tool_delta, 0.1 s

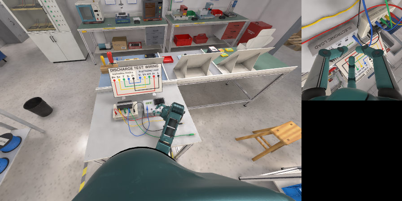R 46 668 419, -56 60 57, -56 -78 26, 25, tips 0 -21 152, 18 10 152, -18 10 152. Base. Camera 791, 0 79 61, 100 0 0

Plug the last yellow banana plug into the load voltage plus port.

R495488496514502489500t500500500i501500500m500500500 B500500500
